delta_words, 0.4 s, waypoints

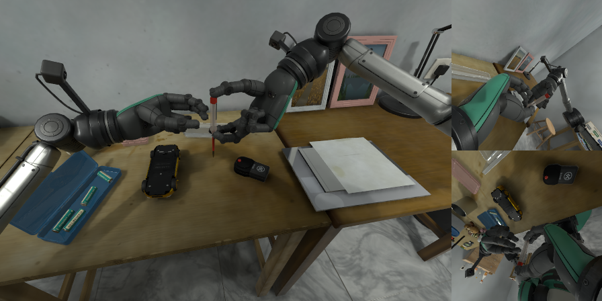R -8 185 300, -90 0 -43, 0 100 0, 62, tips 15 6 125, 24 83 126, 7 83 125, -10 42 60, -21 40 54. L -46 195 306, 95 1 -30, -30 1 -95, 24, tips 15 -28 124, 24 -66 125, 6 -67 125, -10 -41 66, -21 -40 60. Base. Head -6 25. Camera 417, 2 67 75, 100 -3 0

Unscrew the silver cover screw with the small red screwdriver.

R right 0 close 15t500505500i500497500m500497499r500499500l500500500 L right 25 down 2 near 10 tipaway 0 close 1t500500500i500500500m500501500r500500500l500500500 B500500500 E500500
